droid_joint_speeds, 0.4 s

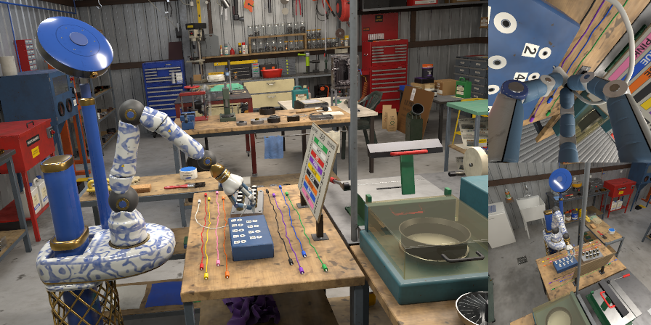R joints -8 7 -5 128 -6 5 7, 553 17 1036, 65 1 -76, 76 2 65, 8, tips 0 -18 147, 9 0 143, -8 1 143. Torso joints 542. Base. Camera 471 -1662 1685, 3 96 -27, 100 -6 -7

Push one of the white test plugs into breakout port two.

[0.00, 0.00, 0.00, 0.00, 0.00, 0.00, 0.00, 0.95, 0.000, 0.000, 0.000, 0.000, 0.000, 0.000, 0.000, 0.000, 0.000, 0.000, 0.000, 0.000, 0.000]
